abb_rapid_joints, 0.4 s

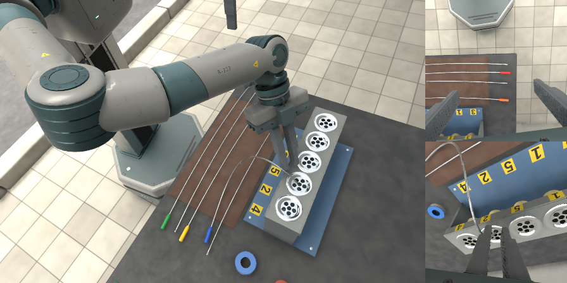R joints 95 31 -108 92 65 -82 106, 746 -254 173, 36 -32 -88, 66 75 0, 16. L joints 101 25 -83 110 104 -97 87, 521 60 333, 0 0 -100, 0 100 0, 128. Torso joints 747. Camera 759 -569 755, -30 45 -84, 91 38 -12
T_ROB_R: MoveAbsJ [95.2,31.2,-107.5,91.7,65.2,-81.8,106.3], vmax, fine, tool0;
T_ROB_R: g_MoveTo 16.2;
T_ROB_L: MoveAbsJ [101.3,24.9,-83.1,110.1,103.6,-97.3,86.7], vmax, fine, tool0;
T_ROB_L: g_MoveTo 128.0;
Set_torso [747.0];

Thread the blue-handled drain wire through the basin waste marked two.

T_ROB_R: MoveAbsJ [99.6,38.0,-110.2,115.8,56.7,-83.3,109.5], vmax, fine, tool0;
T_ROB_R: g_MoveTo 49.9;
T_ROB_L: MoveAbsJ [101.2,24.9,-83.2,110.1,103.4,-97.2,86.7], vmax, fine, tool0;
Set_torso [748.1];
